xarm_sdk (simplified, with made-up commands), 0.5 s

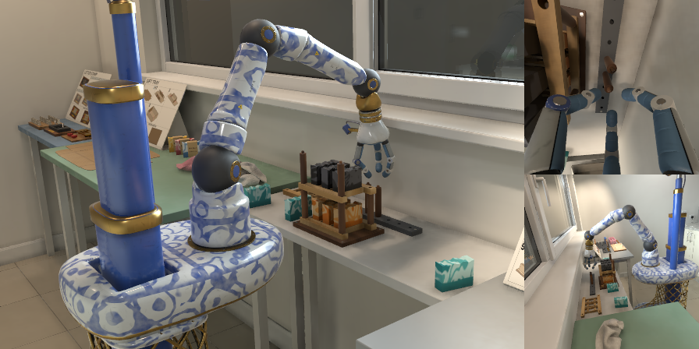R 573 7 148, 14 -2 -99, 92 -38 14, 35, tips 0 -26 146, 22 13 146, -21 13 146. Base. Camera -615 -1195 627, 53 80 -27, 82 -57 -5
arm.set_servo_cartesian([572.8, 7.0, 147.6, 172.2, -2.2, 67.9])
arm.set_gripper_position(207)
arm.move_thumb(0.0, -25.7, 146.5)
arm.move_index(21.9, 12.7, 146.2)
arm.move_middle(-21.5, 12.8, 146.5)
base.move(0.0, 0.0, 0.0)

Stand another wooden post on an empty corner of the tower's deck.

arm.set_servo_cartesian([574.5, 7.9, 132.1, 171.8, -2.4, 67.9])
arm.set_gripper_position(210)
arm.move_thumb(0.0, -25.8, 146.5)
arm.move_index(22.2, 12.8, 146.3)
arm.move_middle(-22.1, 12.9, 146.4)
